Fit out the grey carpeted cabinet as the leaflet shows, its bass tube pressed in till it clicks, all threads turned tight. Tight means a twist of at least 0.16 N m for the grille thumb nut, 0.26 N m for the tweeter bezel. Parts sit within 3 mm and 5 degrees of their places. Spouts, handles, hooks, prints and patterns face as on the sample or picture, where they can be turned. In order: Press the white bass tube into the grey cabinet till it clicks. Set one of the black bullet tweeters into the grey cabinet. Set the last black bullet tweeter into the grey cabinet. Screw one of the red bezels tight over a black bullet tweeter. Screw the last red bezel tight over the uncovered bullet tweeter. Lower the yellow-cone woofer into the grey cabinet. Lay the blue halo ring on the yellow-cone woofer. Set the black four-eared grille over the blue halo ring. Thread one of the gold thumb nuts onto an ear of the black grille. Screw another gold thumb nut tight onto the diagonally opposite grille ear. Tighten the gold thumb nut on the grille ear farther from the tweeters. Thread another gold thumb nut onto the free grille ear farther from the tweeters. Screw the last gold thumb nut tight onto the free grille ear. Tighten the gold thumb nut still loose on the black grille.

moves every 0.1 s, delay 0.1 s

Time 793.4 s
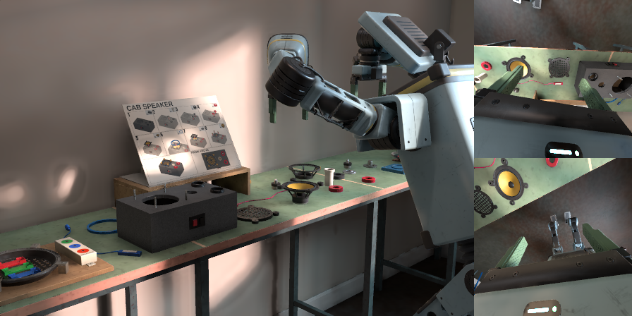C513 R608563712500600501585499553110e667537752 L540569669500600500414500448110e533533595

hold
R500497500 L500497500
R501490499e497498499 L500490499e503487498
R501480499501500501500e496492498 L501480499501500501500e506475496
R501473499e497485495 L501473499e507468495
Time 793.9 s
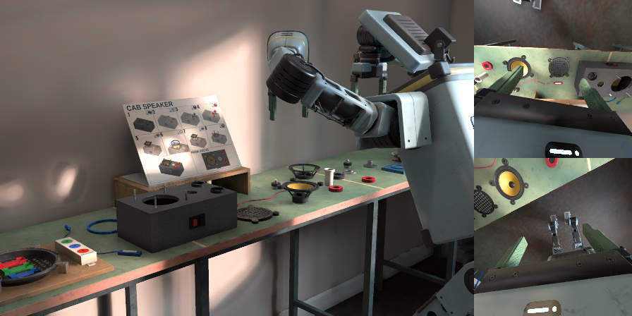C513 R608558712500600502585500553110e666535752 L540564669499600500414500448110e534528594

R501473499e498481494 L501472499e507468497
R500475500e500480494 L500474500e507469497
R499479500e501481495 L500480500500500500500e506472497
R500481500e502482495 L500482500e505473497
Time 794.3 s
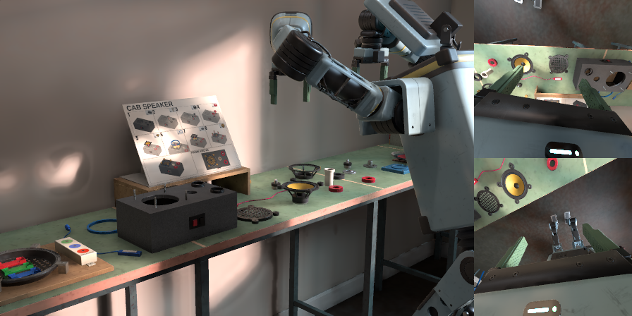C513 R608547711499600502585500553110e666526749 L541553669499600501415500448110e537514593

R500481500e503482494 L500481500e506472498
R500484501e503484494 L499483501e506472499
R499493502499500499500e504489496 L499492501499500499500e504474500
R498501502e502498498 L498501502
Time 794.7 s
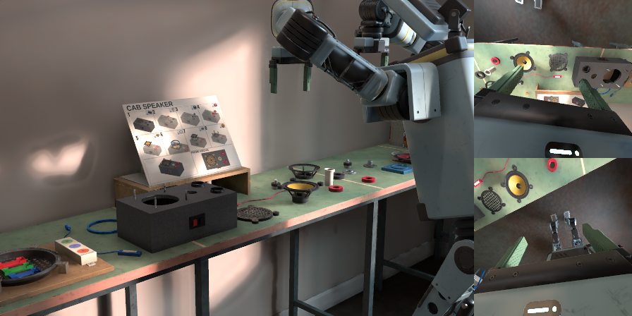C513 R608540712500600501585499553110e668520747 L540546669500600500415500448110e540502593

hold
R500503501
hold
hold
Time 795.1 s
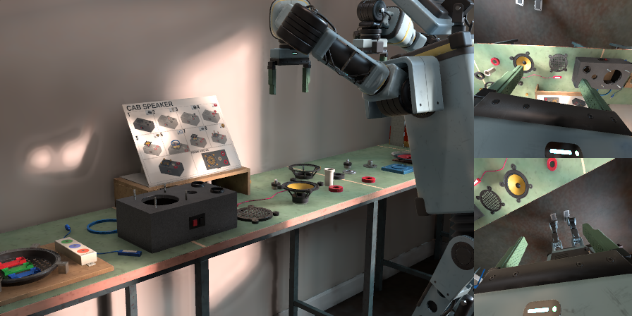C513 R608542712500600501585499553110e668521747 L540547670500600500414500448110e539501593

hold
hold
L498500498500499500500
L495500495500498500500
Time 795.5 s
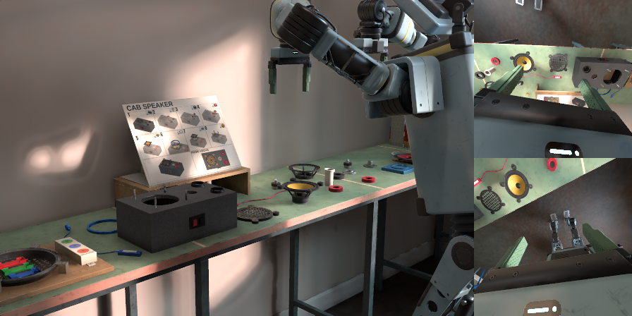C513 R608542712500600501585499553110e668520747 L540547669500600500415500448110e539502593

L493501493500497501500e502502493
L492501492501497501500e503502491
L491502491501497501500e502503489
L489502489501496500500e502505488
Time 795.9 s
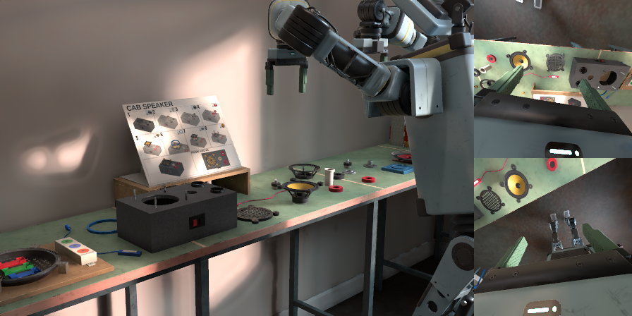C513 R608541712500600501585499553110e668520747 L536548666499600501417500444110e540503589

L487504488501495500500e502506487
L486506486501494500500e502508486
L486506485502494500500e502509484
L487509484502494500500e502511484
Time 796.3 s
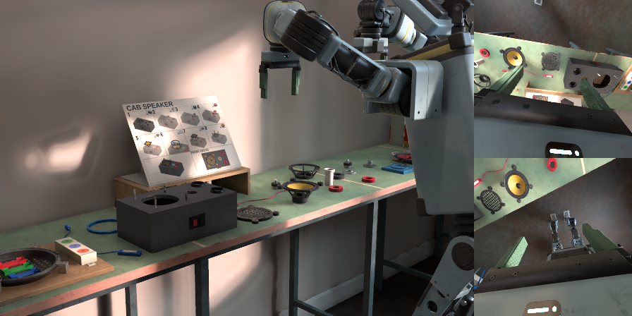C513 R608541712500600501585499553110e668520747 L531550660499600503422501437110e541507583

L487510484501494500500e502512484
L486512484501494499500e501514485
L487513484502494498500e501516485
L488515485502495498500e501517485
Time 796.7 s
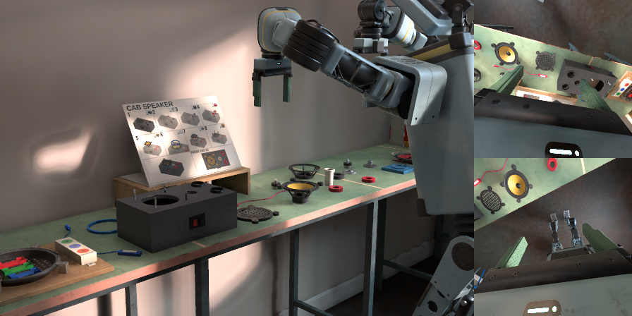C513 R608541712500600501585499553110e668520747 L525555653501600506428504431110e541513576

L490517487501496498500
L491519489501496498500
L493521491501496498500e498521490
L495522493501497498500e497523492
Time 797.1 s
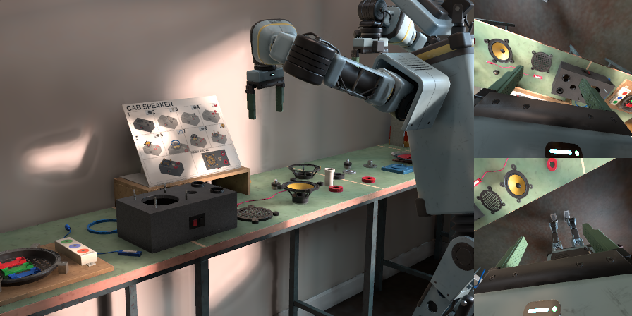C513 R608541712500600501585499553110e668520747 L521563648504600508433508426110e541521571

L496522496501498497500e496523495
L498523499501499497500e496523497
L499523502501500498500e496522498
L501523504501501498500e495521501
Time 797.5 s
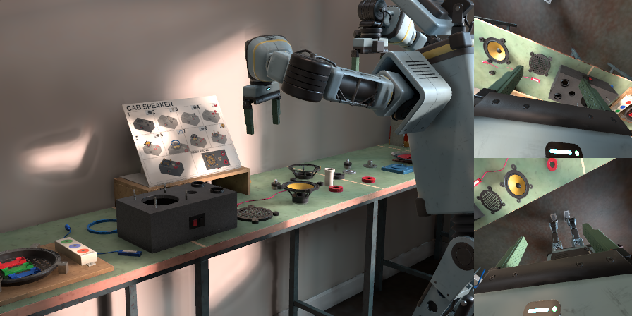C513 R608542712500600501585499553110e668521747 L520573648508599510435513425110e539531570

L502521506500502498500e493520506
L503520509500503498500e493519506
L503519511500504499500e492516510
L503517512500504500500e492513510
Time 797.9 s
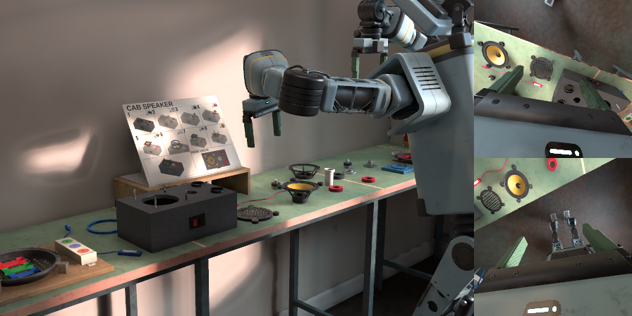C513 R608541712500600501585499553110e668520747 L521582651510599510432515428110e536539572

L505517512499504500500e492511511
L505514512499504501500e493509512
L505513512499505501500
L504511512499505502500
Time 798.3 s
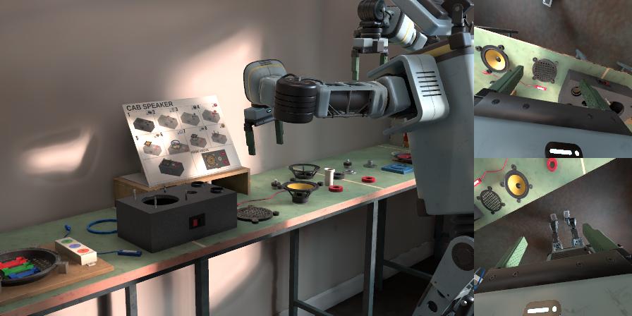C513 R608541712500600501585499553110e668521747 L523589657510599508426513433110e533543577

L503508512498505502500
L503508511498504502500e493504513
L502507511498504503500e494501511
L502505510498504503500e495499510
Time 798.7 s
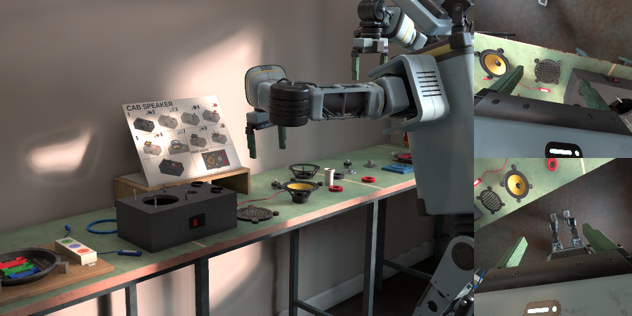C513 R608541712500600501585499553110e668520747 L524592661507600505422509437110e531545583

L502505508498504503500e495499509
L501503507499504503500e496496508
L500502506499503503500e496495507
L500501504499502502500
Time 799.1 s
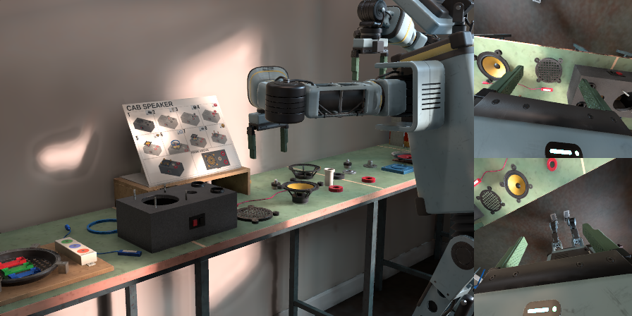C513 R608541712500600501585499553110e668520747 L524594665503600502419504442110e529544587

L500501503498502502500
L500500503499502502500
L500501503
L500501501499501501500
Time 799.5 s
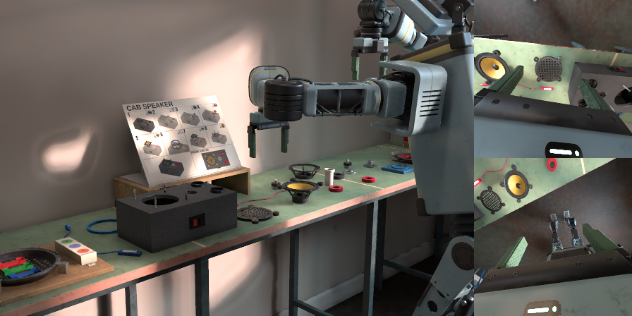C513 R608541712500600501585499553110e668520747 L524594666501600501417501444110e528543589

hold
L500500500
hold
hold
R504506507500501500460e510498506 L509502506500504500460
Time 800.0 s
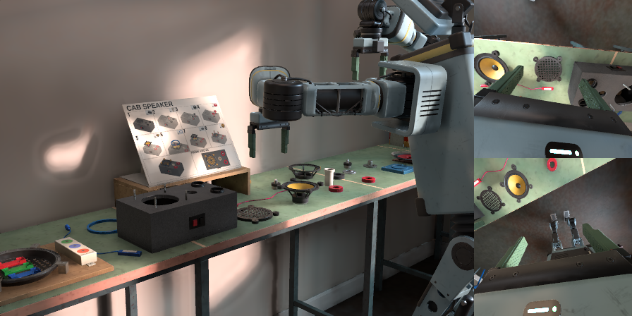C513 R608541712500600501585499553110e668520747 L524594666500600500417500444110e528543589

R509514516500503500460e520497512 L521505514500509500460e496496512
R515524528500505500460e533496518 L535509523500516500460e493495522
R520531535500507500460e542493520 L544510529501520500469e492496531
R523536540499509500460e546494519 L551513532500523500500
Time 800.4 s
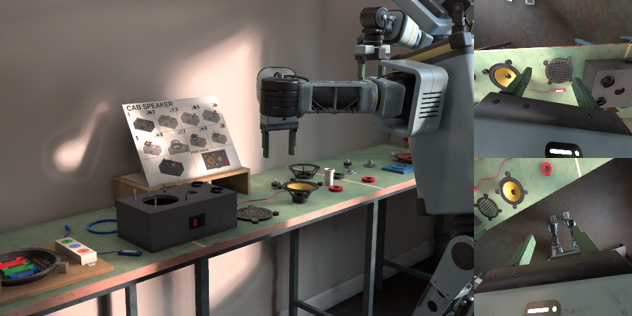C513 R614551723500600501588499547060e681518754 L538598675500600500407500463066e526542598

R524537542499510500473e542505518 L553513534500524500500
R524537544500511500500 L554513535500523500500
R524540544500512500500 L555515534500523499500
R524538544500513500500 L554513534500522499500
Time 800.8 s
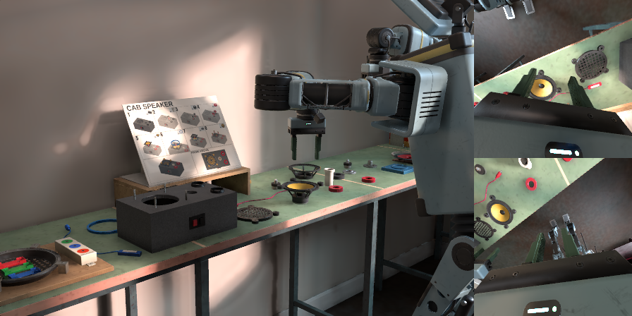C513 R624567741500600500595500532033e698524762 L561603689500600500400500497064e524542622

R524538543500514500500 L554513534501520500500
R524538543500515500500 L554513534501518500500e516504563
R524538543500515500500 L554513534500516500500e521504562
R524538544501515500500 L554513535500514500500e527507561
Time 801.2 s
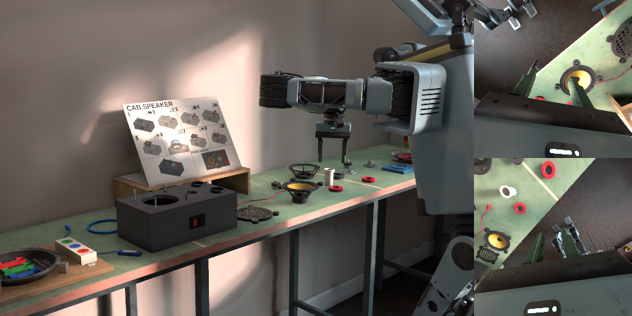C513 R634584760500600500599500511033e711534765 L584609704499600500403499524064e530544650

R524539544501516500500 L554514534500513499500e532509558
R524538543500517500500 L554514534501511499500
R524538543500517500500 L554513534501508500500
R524538543500517500500 L554513534501506500500
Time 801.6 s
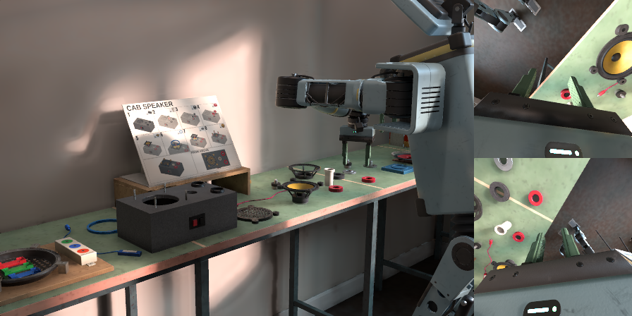C513 R645600779500600500599500486033e721543766 L607615718500600500408500540064e546548673

R524538543500517500500 L553513534500504500500
R524539544501518500500 L552513533
R524539543501519500500 L548512530
R523537541500519500500 L537509523
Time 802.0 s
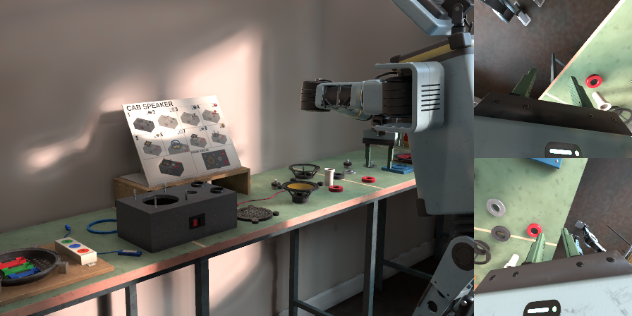C513 R657619800500600500590499457033e724551765 L632621734500600499410500543064e567553689

R520533537500518500500 L524506516
R515525528501515500500 L511503508
R509517519501511500500 L503501502501499499500
R504508510
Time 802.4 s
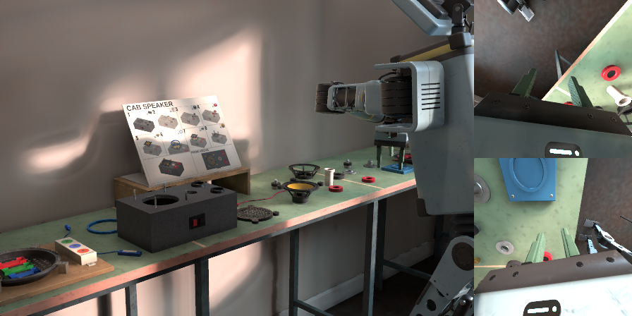C513 R663628810500600500580499441033e722556765 L636622737500600500410500543064e574555693

L499500500
hold
hold
hold
B506503499
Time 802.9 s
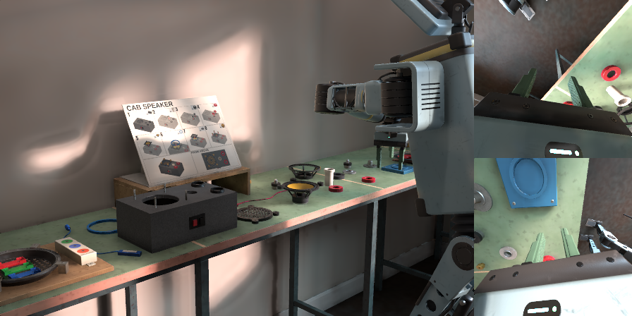C513 R663629811500600500580500440033e722557765 L636622737500600500409500542064e574555692

B516508497
B528514495
L496501502500500500500 B539519493
L497501502 B547524491
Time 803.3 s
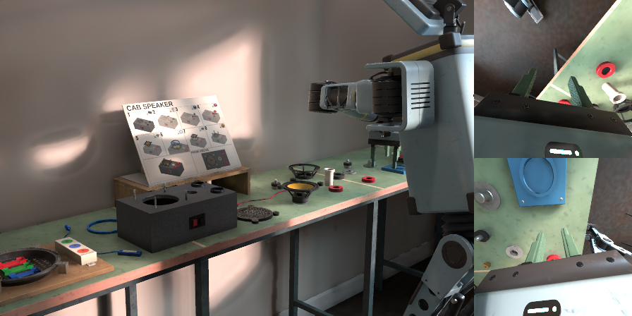C513 R655629817500600500579500439033e714557770 L627622743500600501410500544064e564555700

B553527490
B557528490
B558528490
B556527490
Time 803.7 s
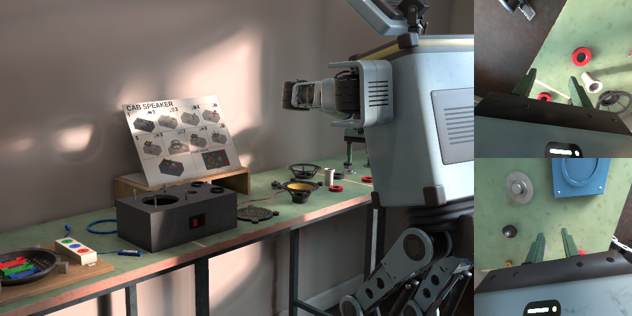C513 R638629832500600500577500437033e695557783 L608622759500600501411500546064e544555717

B552526490
B546523491
B537518493
B526513495
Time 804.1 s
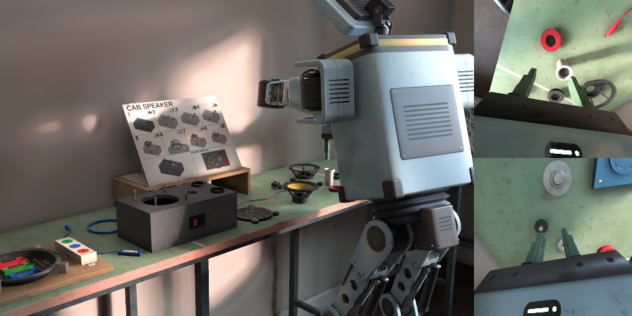C513 R623629845501600500576499435033e680557794 L591622773500600500413500549064e527555733

B515508497
hold
hold
hold
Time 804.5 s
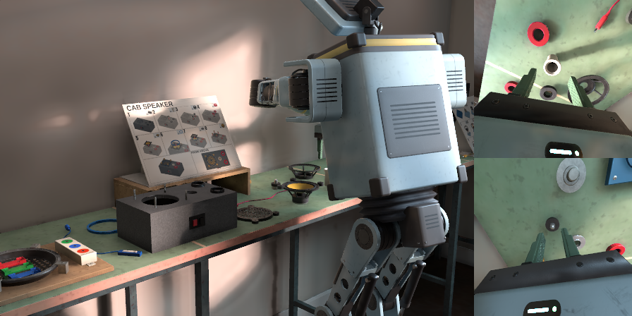C513 R621629847500600500575500434033e677557796 L589622775500600500413500549064e524555736

hold
hold
hold
hold
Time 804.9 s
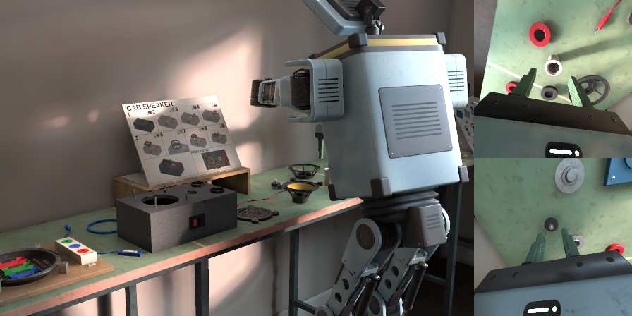C513 R621629847500600500575500434033e677557796 L589622775500600500413500549064e524555735

hold
hold
hold
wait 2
L499507500500499500500
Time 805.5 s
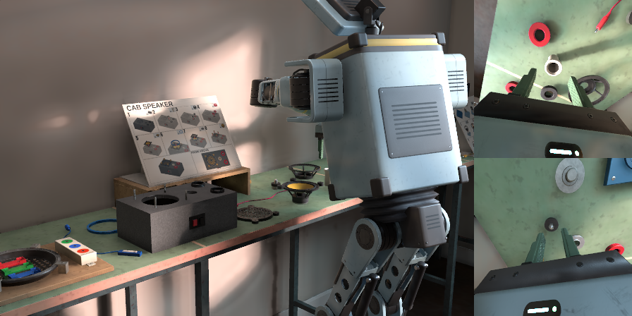C513 R621629847500600500575500434033e677557796 L589622775500600501413500549064e524555736

L498515501500498500500
L499522501500498500500
L500523500500498500500
L500518499
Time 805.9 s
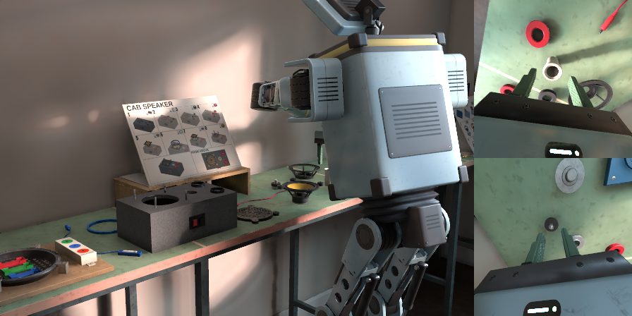C513 R621629847500600500575500434033e677557796 L588630775500600500411500546064e525559735

L500511500500499500500
L500505501
hold
hold
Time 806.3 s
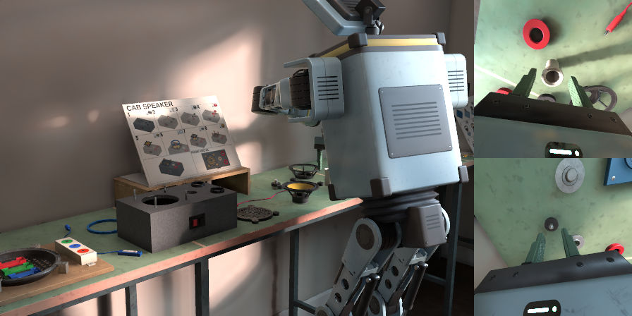C513 R621629847500600500575500434033e677557796 L588633775500600500411500546064e525561735

hold
L501500499500500500460
L501500499500500500460
L501500500500500500460
L500500500500500500460
L500500500500500500490
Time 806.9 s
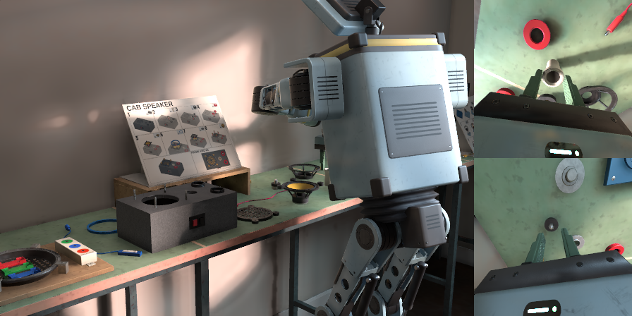C513 R621629847500600500575500434033e677557796 L589633775500600500411500546040e525561735

L500500500500500500490
L500500500500500500490
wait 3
L500494500
L500482500500501500500
L500466500500500500500
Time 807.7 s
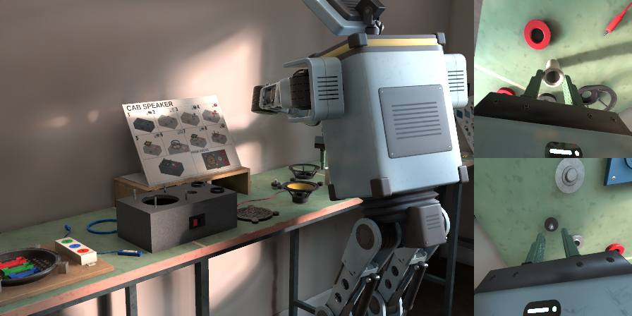C513 R621629847500600500575500434033e677557796 L589630775500600501411500546040e525559735

L500450500499498500500
L498440500499496500500
L495436498500494500500
L487438493500493500500
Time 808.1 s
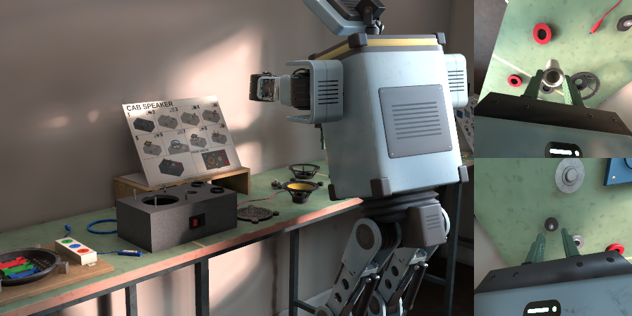C513 R621629847500600500575500434033e677557796 L588606775500600500409500541040e521546735

L476442486499493500500
L462456478499493500500
L451473472499492500500
L444488469499491500500
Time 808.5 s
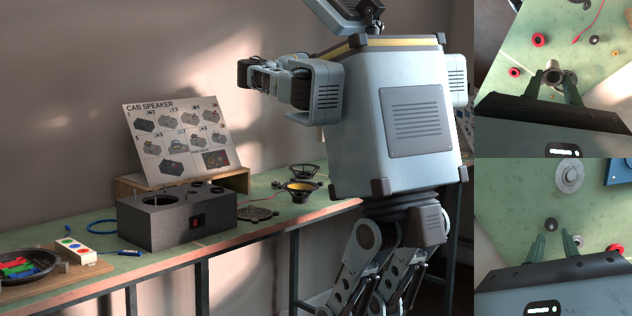C513 R621629847500600500575500434033e677557796 L573587766500600500405500531040e506536727

L441496467500489500500
L441500466500486500500e450500453
L441501466499484500500e454500448
L441501466499482500500e459502444
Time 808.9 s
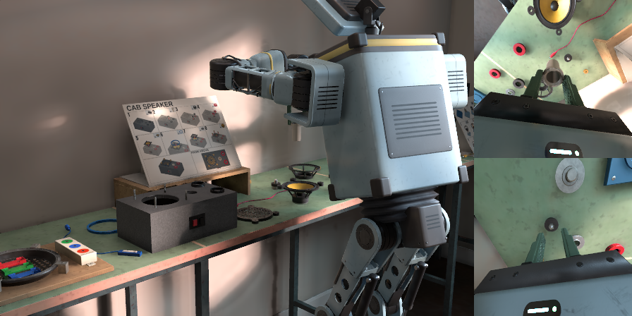C513 R621629847500600500575500434033e677557796 L548585752500600501401500512040e485536707

L442501464499481500500e464503440
L444502462499479500500e469503436
L446501459499477501500
L448500456499476501500
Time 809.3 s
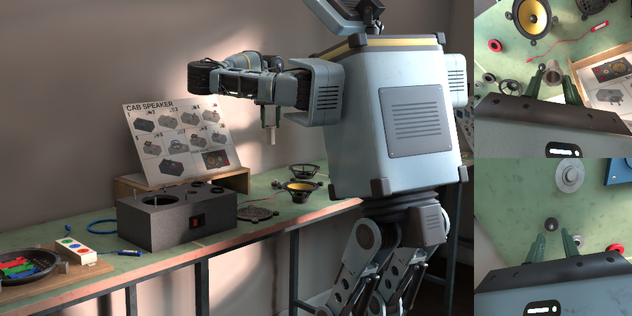C513 R621629847500600500575500434033e677556796 L524585736500600500402500481040e471538680

L450500454500475500500
L453500452500474500500
L455500449499472500500
L458500447499470500500
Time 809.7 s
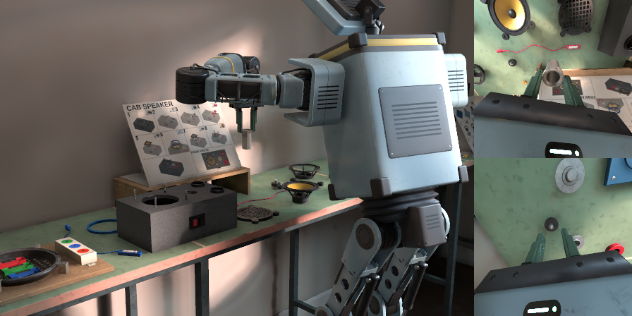C513 R621629847500600500575500434033e677557796 L503585715500600500417500445040e468541647

L461500445499469501500
L463499444499468501500
L464499443500467500500e531509432
L465500442500466500500e536512439
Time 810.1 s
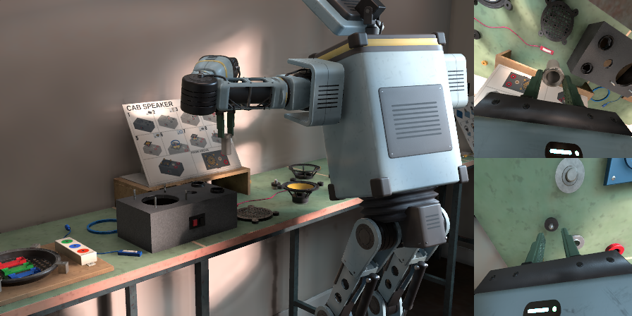C513 R621629847500600500575500434033e677557796 L487585691500600500451500413040e479544616

L465500442500465500500e539512446
L466501442499464500500
L466504443499464500500e540497459
L469514449499468501500e537485467
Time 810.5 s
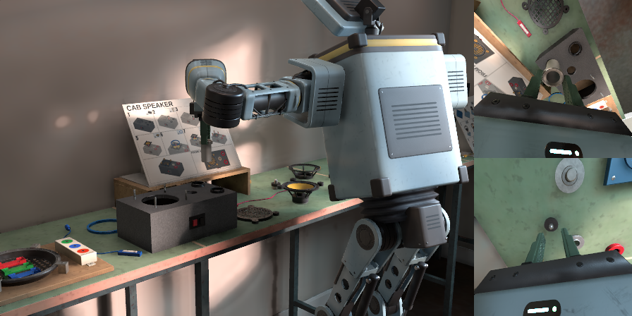C513 R621629847500600500575500434033e677557796 L473586666501600500503500400040e496547595

L476528460499475501500
L485535475499484501500
L493532490500493501500
L498522498
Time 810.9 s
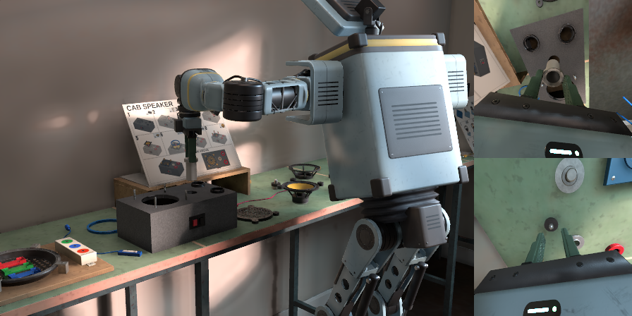C513 R621629847500600500575500434033e677557796 L466599654500600499529499404040e504543588

L500510501
L501502501
hold
hold
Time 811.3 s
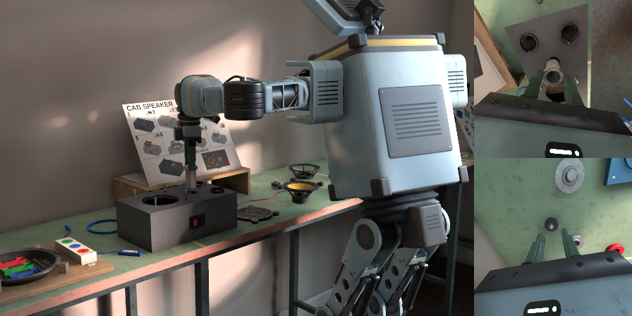C513 R621629847500600500575500434033e677557796 L466601655500600500528500404040e504543588

hold
L501507499
L502514498500499500500
L502518499e501503499
L501519500e499504500
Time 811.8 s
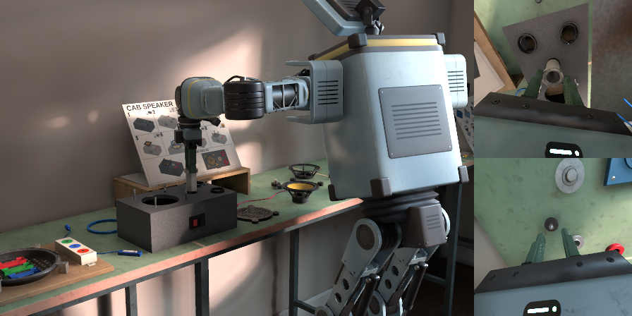C513 R621629847500600500575500434033e677557796 L466605654500600499529499404040e504544588

L500519500e498503501
L500519500
L500519500
L500518500
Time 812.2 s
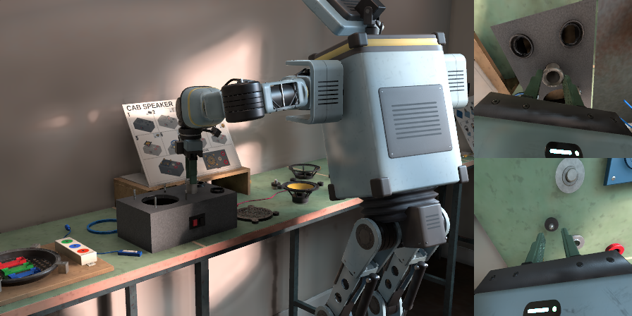C513 R621629847500600500575500434033e677557796 L466614654500600500529500404040e503544589

L500515500
L500511500
L500505500
hold
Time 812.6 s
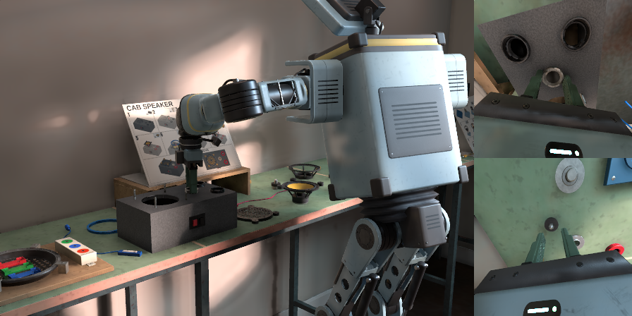C513 R621629847500600500575500434033e677557796 L466619654500600500529500404040e502544589

L501502500501500500500
hold
hold
L501501500
L501500500
hold
L501499500
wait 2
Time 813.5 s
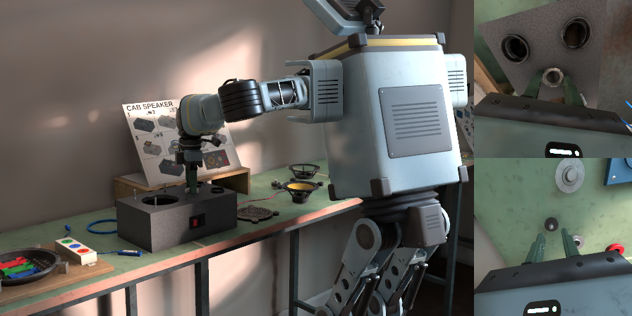C513 R621629847500600500575500434033e677557796 L466619654500600500529500404040e502544589

R500500501500502500500 L501499500500500500514
R500500503500504500500 L500499500
R499500502
L500498500
R500500500 L500488500e503502498
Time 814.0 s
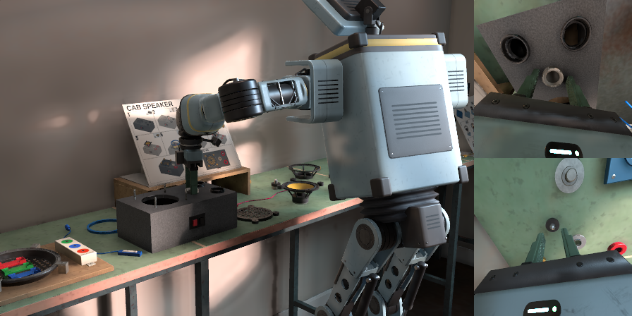C513 R621629848500600500573500432033e676557796 L466619654500600500529500404054e503544589

L500477503500501500500e503502498
L503467514500505500500e495501504
L507464527500510499500e484500513
L511473545500516499500e470500524
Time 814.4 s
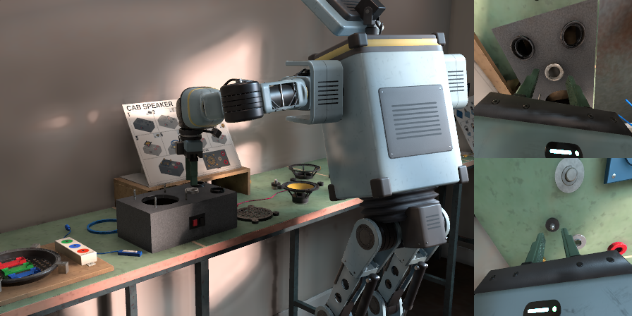C513 R621629848500600500573500432033e676557796 L467608658500600500524500403054e501544591

L513488558500521500500e459501538
L515496565500522500500e455502547
L516500564500521500500
R500499500500501501500 L518500564500520500500
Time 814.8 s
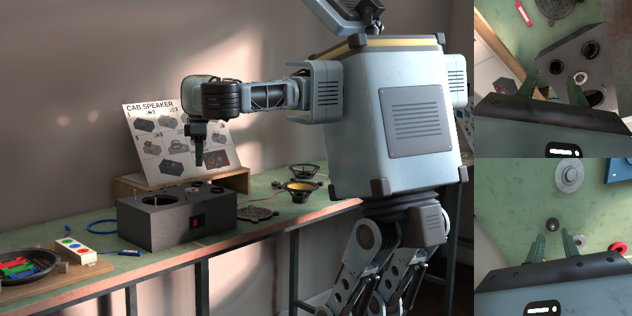C513 R621629848501600500573500432033e676557797 L473603682500600499495499400054e483545609

L520501562500519499500
R500501500500500500500 L524500561500518499500
L528500560501518500500
R500500500 L533500557501518500500e484499563
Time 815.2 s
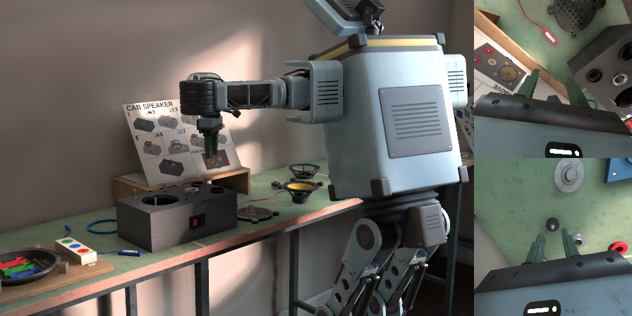C513 R621629848500600500573500431033e676557797 L482603709501600499467499406054e470546637

L536500554501517500500
L540499552501516500500
L544501549500516500500
L547501545500516500500
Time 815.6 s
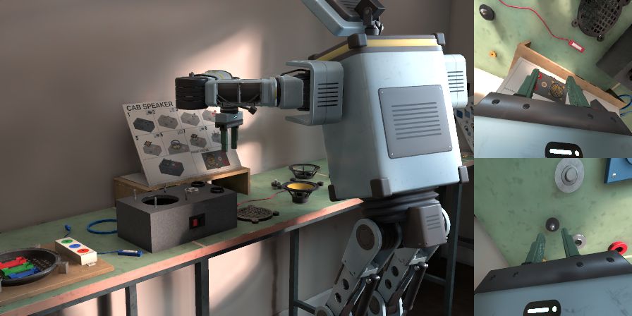C513 R621629848500600500573500431033e677557797 L498603732500600499444499417054e468546665

L549500543501515500500
L551501541501514499500e517500560
L551505540500512499500e522500558
L547517537500509500500
